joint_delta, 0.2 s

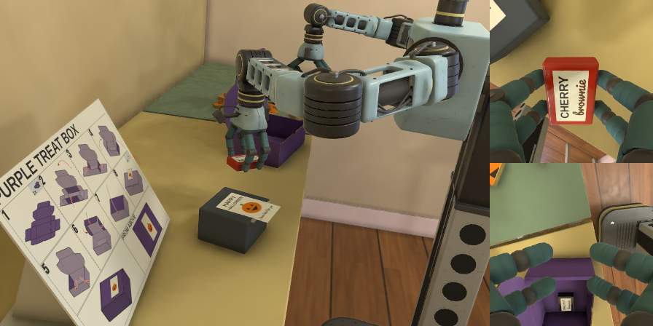R joints 69 77 -63 112 -92 98 40, 423 -355 1023, 0 0 -100, -99 11 0, 29, tips 19 -23 109, 19 23 109, -19 23 109, -19 -23 109. L joints 77 63 -82 116 -97 90 13, 427 244 965, 0 1 -100, 77 -64 0, 44, tips 19 30 131, 19 -31 131, -19 -31 131, -19 30 131. Torso joints 733. Base. Camera 121 1229 1406, 27 -88 -40, -94 -33 8

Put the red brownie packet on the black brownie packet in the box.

R500501500500501499499499t500500499i500500500m500500500r500500500 L503333500448485519686486t500492499i500514497m500513497r500487497 B500500500
